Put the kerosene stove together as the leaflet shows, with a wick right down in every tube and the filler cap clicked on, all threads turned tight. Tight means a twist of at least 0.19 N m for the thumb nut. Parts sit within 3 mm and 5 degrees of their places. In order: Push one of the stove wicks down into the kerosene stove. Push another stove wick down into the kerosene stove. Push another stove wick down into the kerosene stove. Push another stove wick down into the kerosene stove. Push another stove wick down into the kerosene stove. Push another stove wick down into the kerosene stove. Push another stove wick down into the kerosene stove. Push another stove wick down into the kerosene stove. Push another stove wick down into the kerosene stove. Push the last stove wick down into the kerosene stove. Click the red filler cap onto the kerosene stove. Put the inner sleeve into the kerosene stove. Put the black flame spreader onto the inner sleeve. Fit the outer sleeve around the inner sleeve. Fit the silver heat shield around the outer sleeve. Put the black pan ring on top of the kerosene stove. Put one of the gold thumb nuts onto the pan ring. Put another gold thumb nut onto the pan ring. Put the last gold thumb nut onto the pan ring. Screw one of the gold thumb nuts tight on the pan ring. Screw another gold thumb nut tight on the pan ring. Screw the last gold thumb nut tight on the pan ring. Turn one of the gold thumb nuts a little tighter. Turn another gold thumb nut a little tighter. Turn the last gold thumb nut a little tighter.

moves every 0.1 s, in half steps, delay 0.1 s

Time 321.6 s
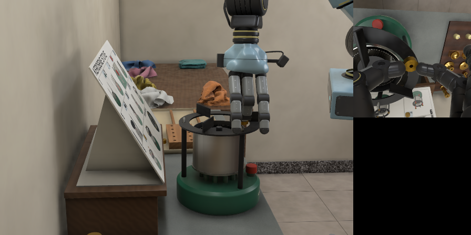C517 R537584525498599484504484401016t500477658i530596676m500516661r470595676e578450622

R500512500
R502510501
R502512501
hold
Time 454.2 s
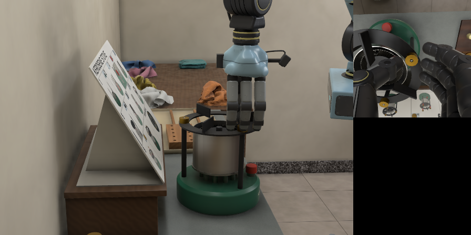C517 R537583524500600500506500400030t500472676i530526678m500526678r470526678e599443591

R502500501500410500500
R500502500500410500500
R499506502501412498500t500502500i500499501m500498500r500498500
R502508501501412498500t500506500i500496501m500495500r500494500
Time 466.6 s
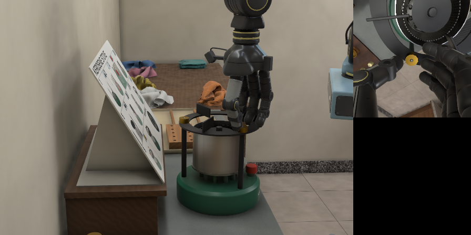C517 R537583525500600500559500581030t500472676i530526678m500526678r470526678e622447565

R500492500
R499474502
R500458500
R502452501
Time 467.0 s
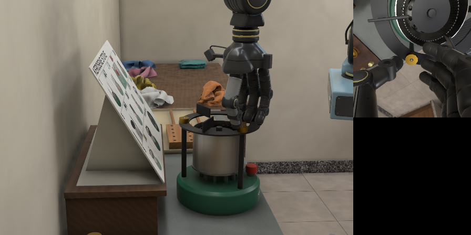C517 R537581525500600500559500581031t500472676i530526678m500526678r470526678e621445568

R502458501
R500476500
hold
hold
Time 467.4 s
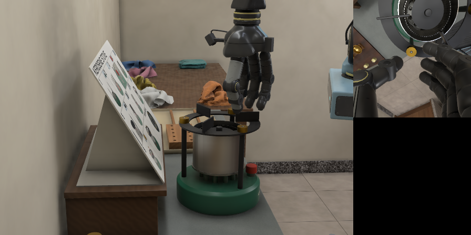C517 R537573525500600500559500581031t500472676i530526678m500526678r470526678e623443572

hold
Rt500499501i500502501m500502501r500502501
Rt500487505i500516503m500513504r500516503
Rt500465507i500545504m500535506r500554502
Rt500450503i500578490m500547502r500583487
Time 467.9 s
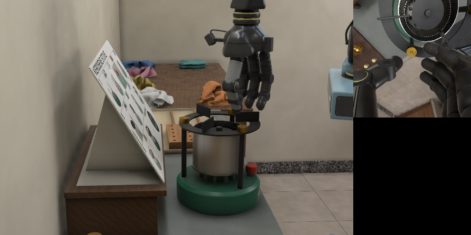C517 R537573525500600500559500581037t500469677i530530679m500529679r470530679e623443572

Rt500449496i500579477m500548496r500573481
Rt500465494m500534494r500541482
Rr500516489
Rt500489496i500509492r500512491
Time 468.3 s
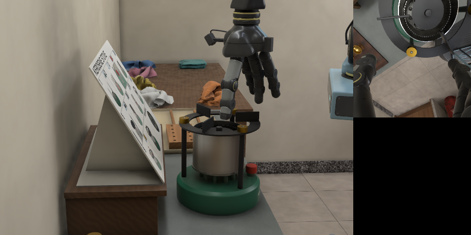C517 R537573525500600500559500581143t500417679i530615665m500583680r470613666e623443572

Rt500495498
R500498500500494500500t500499499m500498500
R500500500500470500500t500505500i500502499m500495500
R499500502500444500500t500508500m500492500
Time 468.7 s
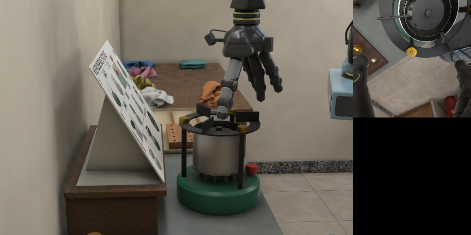C517 R537573525500600500555500583152t500409676i530624657m500589679r470624657e623443572

R499502502500424500500t500510499m500490499
R500502500500412500500t500509499m500490499e488496516
R500502500500410500500t500508499m500490499
R500502500500410500500t500507500m500490500
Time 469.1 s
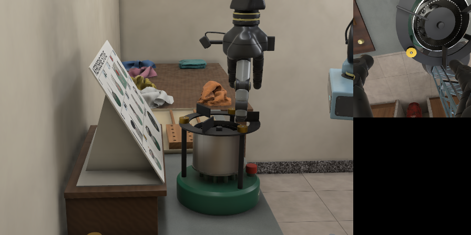C517 R537573525500600500508500600135t500419676i530625657m500577678r470624657e620442575

R502502501500410500500t500507500m500490500
R502502501500410500500t500507500m500489500
R500500500500410500500t500507499m500489500
R499500502500410500500t500507499m500488500
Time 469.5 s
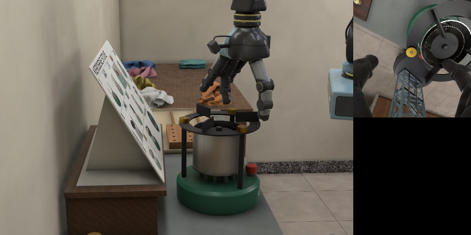C517 R537574525499600501444499583114t500428676i530625657m500565678r470624657e617441579

R500502500500410500500t500508499m500488500
R500502500500412500500t500508500m500488500
R500502500500414500500t500509500m500489495e490498510
R500502500500414500500t500509500m500489489
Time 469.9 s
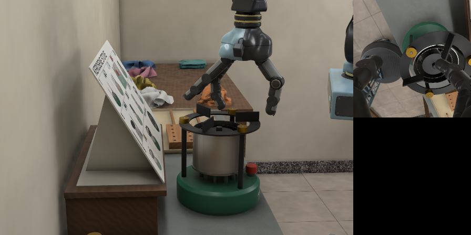C517 R537574525498600500404498529092t500436676i530625657m500551678r470624657e614441583

R500502500500414500500t500510500m500489485
R499502502500414500500t500510500m500490487
R500502503500414500500t500510498m500490493
R502502501500414500500t500510493m500491497
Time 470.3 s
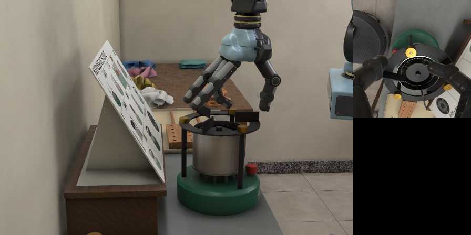C517 R537575525498600499406498465066t500446676i530625657m500535663r470624657e611440586

R500502500498414499500t500511488m500497499
R499502502498414499500t500511484m500496499
R499502502498414499500t500510488
R500502500500414500500t500509493
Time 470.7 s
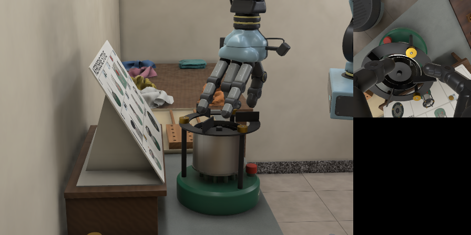C517 R537575525499600498447498415045t500461665i530625657m500528660r470624657e607440590

R500502500500414500500t500507498m500499500e487502510
R500502500498414499500t500498504m500499500
R500502500498420499500t500495504i500498502m500495499r500498502
R499502502498430499500t500497500i500499500m500500501r500501500
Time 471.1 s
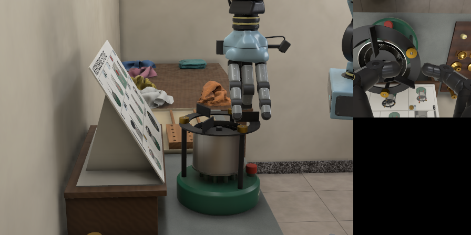C517 R537576525500600497509497400034t500469658i530625657m500526660r470624657e604441593

R500502500500452500500t500502498m500501500
R500500500500480500500t500502498i500501499
Rm500501500
Rt500504499
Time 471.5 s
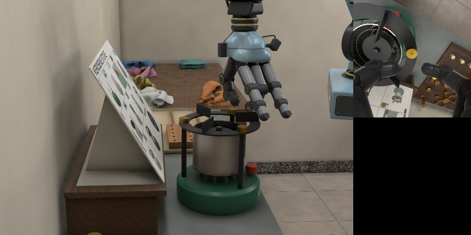C517 R537576525501600498544497410036t500467658i530620661m500526660r470624657e601441595

Rm500498499r500500499
R500510500t500503500i500503497m500500501r500501499
R500528500t500502499i500502498m500498499r500501499
R501542498t500504499i500499500m500495498r500500499
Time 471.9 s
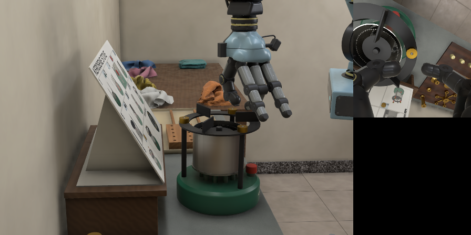C517 R537577525502600498544497410032t500470658i530622659m500525660r470622660e601441595

R503546500t500502500i500504496m500501500r500504496
R502540501499498502500i500505496
R502530501t500499501i500506495m500501502r500505495
R500518500t500503500m500496500
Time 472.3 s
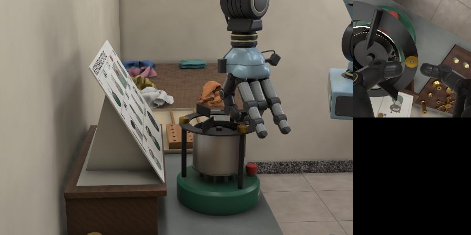C517 R537586525501600498544497410029t500472658i530621661m500525659r470621661e597444592

Rt500505500m500495500
Rt500506500m500495500
Rm500495500
Rt500503500m500495500
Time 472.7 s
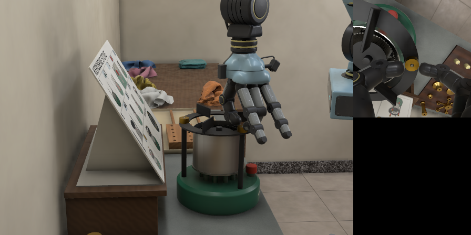C517 R537588525501600497545497411022t500476658i530624657m500521660r470619662e596445591

Rt500503500m500495500
R502500501t500504500m500500499
Rt500504500m500501500
Rt500503498i500499500m500493497r500505496
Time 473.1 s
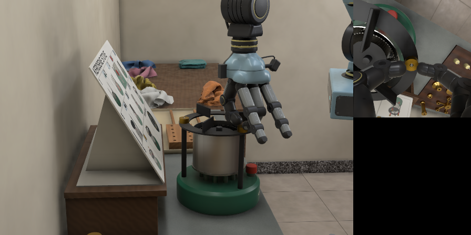C517 R537588525501600497545497411016t500479658i530625657m500518661r470619662e596444591

Rt500508494i500496503m500482491r500502499
Rt500514490i500493506m500473483r500497502
Rt500516489i500493506m500472482r500492506
R500500500500502500500t500517489i500494504m500471482r500492506
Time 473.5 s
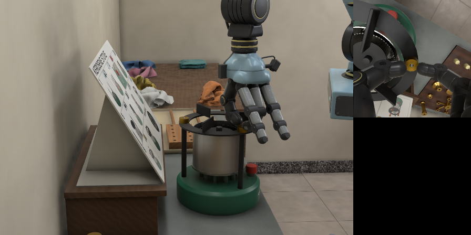C517 R537588525501600497544497410016t500479658i530617664m500518660r470620661e596444591

R500500500500504500500i500495504r500492506
R500500500500504500500i500496503r500492505
R499500502500504500500i500493504r500492505
R499500502500504500500i500496502r500492505
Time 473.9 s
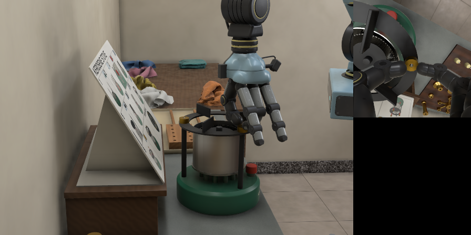C517 R537588524501600497543497410015t500479659i530611668m500517661r470610669e596444591

R499500502500504500500i500498501r500492504
R499500502500516500500i500495502
R499500502500534500500
R500500500500544500500i500494503r500495502
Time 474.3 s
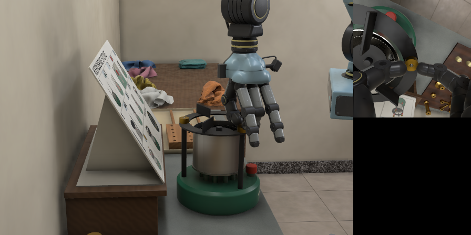C517 R537588524501600497537497407015t500479659i530605671m500517661r470600674e596444591

R500500500500548500500i500494503e517498485
R500500500500548500500i500494503
R500500500500548500500
R499500502500548500500
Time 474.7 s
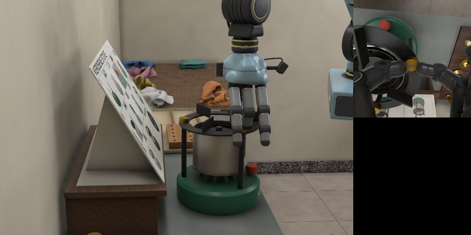C517 R537588524500600497504497400015t500479659i530597675m500517661r470595676e599444588

R499500502500548500500
R500500500500548500500
R500500500500548500500
R500500500500546500500
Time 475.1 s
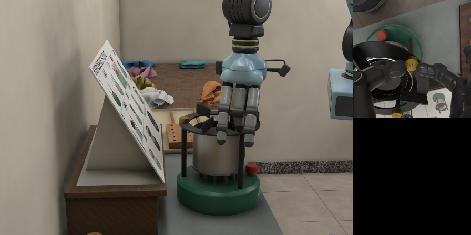C517 R536588525499600497468497405015t500479659i530595676m500517661r470595676e602444586

R500500500500546500500
R500500500500536500500
hold
R500500500499506502500
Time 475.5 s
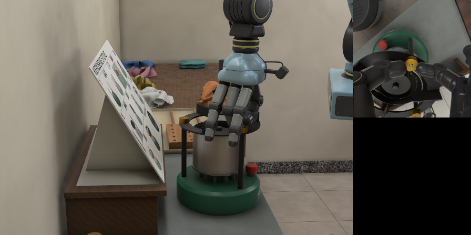C517 R536588525499600497441497419015t500479659i530595676m500517661r470595676e604444584

hold
R500500500500502500500
hold
hold
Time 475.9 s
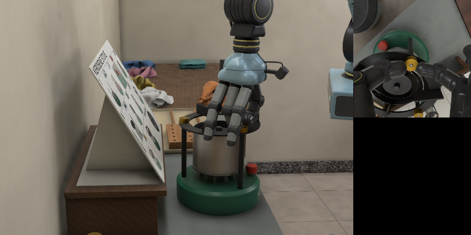C517 R536588525498600497440497420015t500479659i530595676m500517661r470595676e604444584

R500500500500512500500
R500500500500524500500
R500500500500532500500
R500500500500536500500
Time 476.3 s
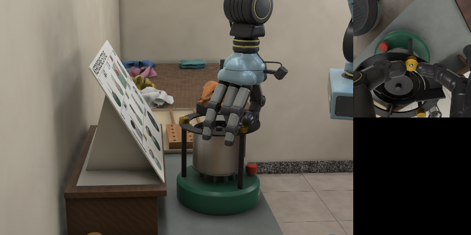C517 R536588525498600498434497425015t500479659i530595676m500517661r470595676e604444583

R500500500500528500500
hold
hold
Rt500518489m500473482
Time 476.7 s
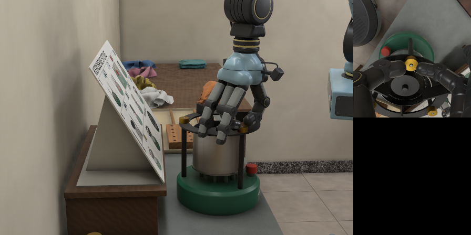C517 R536588525498600498423497437016t500478659i530595676m500517661r470595676e605444582

Rt500509495m500486493
Rt500499500m500499500
Rm500501500
Rt500499500
Rt500499500m500502500
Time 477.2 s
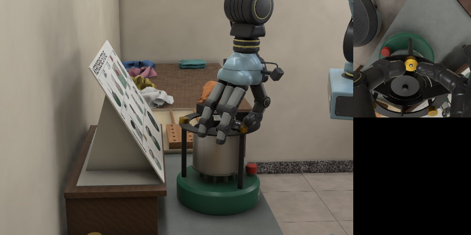C517 R536588525498600498422497437016t500477659i530595676m500517661r470595676e605444582

Rt500498500m500502500
Rt500495500i500508496m500506500r500508496
Rt500497499i500517491m500505499r500517491
Ri500517490r500517490
Rt500500499i500516489r500516489
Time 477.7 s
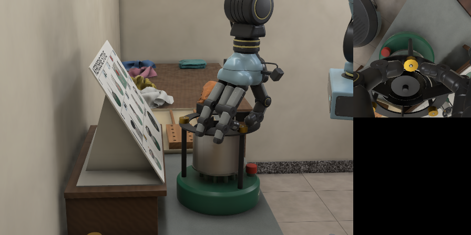C517 R536588525498600498422497438025t500474658i530607671m500523661r470606670e605444582

Ri500513490r500514490
Ri500511491
R500500500500480500500i500507494r500507495
R502500501500448500500e494498508
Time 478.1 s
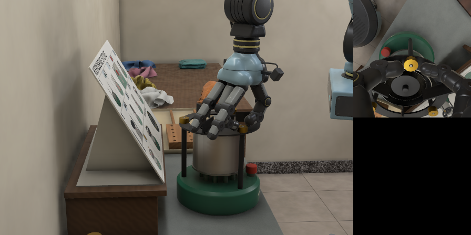C517 R536588525498600498423497437026t500474658i530622659m500523660r470623659e605444582

R502500501500428500500
R502500501500422500500i500501499m500499500r500502498
R500500500500442500500t500504500m500496500
R500500500500474500500t500505500m500495500r500502498
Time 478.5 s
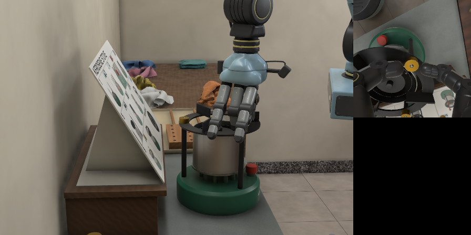C517 R537588525499600497464497407026t500474658i530624657m500523660r470623659e603444585

R501500498500494500500m500495500
R500500500t500504500m500495500
Rt500498500m500495500
Rt500502498i500499501m500494497r500502498
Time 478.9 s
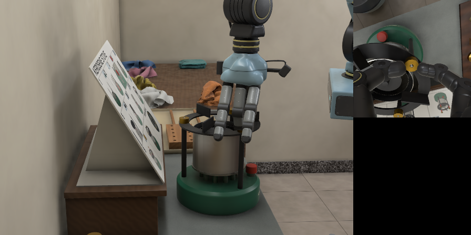C517 R537588525499600497470497405017t500478658i530624657m500518661r470622660e602444586

Rt500509495i500496504m500484491r500499501
Rt500516491i500493506m500476484r500496504
R500500503500502500500t500517490i500492506m500474482r500493506
Rt500518490i500492506m500472482r500491506
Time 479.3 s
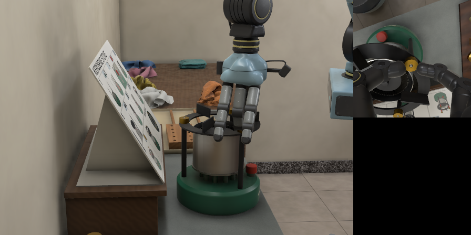C517 R537588524499600497470497405017t500477658i530620661m500518661r470618662e602444586

R499500502500504500500i500492506r500492506
R499500502500506500500t500518490i500492505r500492505
R499500502500506500500i500492505m500471481r500492505
R499500502500506500500i500492505
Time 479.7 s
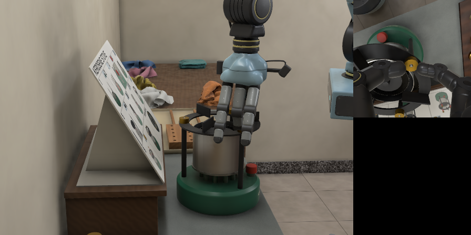C517 R537588525499600497467497406017t500478658i530610668m500518661r470608670e602444585

R499500502500516500500i500492505r500494503
R500500500499530502500i500492505r500495503
R502500501499540502500i500491504r500495503
R502500501500542500500r500495502
